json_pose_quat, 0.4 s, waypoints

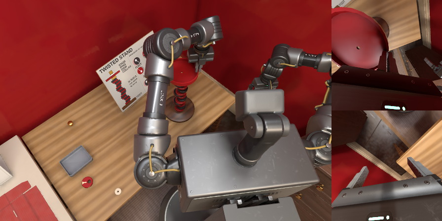R 505 -329 186, 0 0 -100, 0 100 0, 110. L 573 5 356, 0 0 -100, -1 -100 0, 4. Base. Camera -145 237 1210, 51 -5 -86, -11 -99 -1
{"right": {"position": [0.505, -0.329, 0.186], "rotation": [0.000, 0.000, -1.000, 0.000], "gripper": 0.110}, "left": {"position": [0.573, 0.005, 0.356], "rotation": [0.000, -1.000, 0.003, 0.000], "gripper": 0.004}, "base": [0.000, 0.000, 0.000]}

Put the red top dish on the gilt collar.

{"right": {"position": [0.505, -0.329, 0.187]}, "left": {"position": [0.573, 0.005, 0.346], "rotation": [0.002, -1.000, 0.002, -0.002], "gripper": 0.000}}
